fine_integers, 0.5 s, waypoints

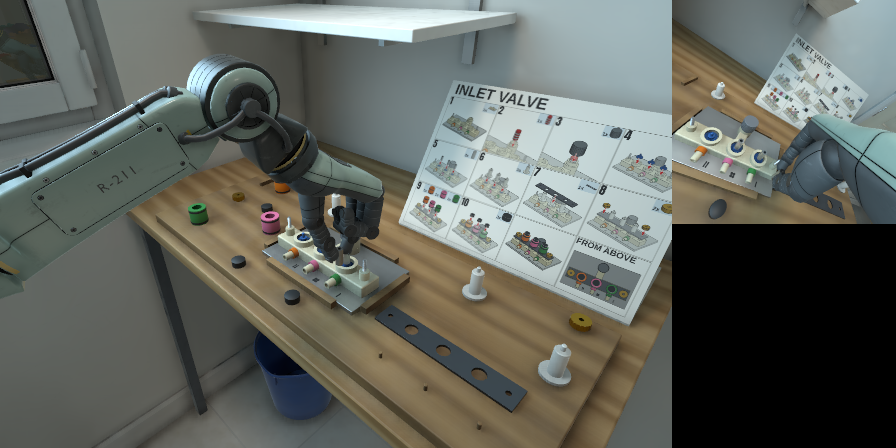R 299 -401 123, 0 -1 -100, 45 -89 1, 0, tips 19 44 149, 22 69 150, 8 53 80, -13 50 71. Base. Camera -176 -351 448, 85 -8 -52, -11 -99 -2
29916,-40088,12286,30432,7207,-34,0,1905,4419,14878,2195,6901,15013,829,5315,7999,-1337,5025,7141,0,0,0

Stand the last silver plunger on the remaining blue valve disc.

40423,-36413,12676,30266,7257,79,0,2030,5087,14702,2283,6269,14827,824,5311,7981,-1332,4945,7207,-1,2,-2
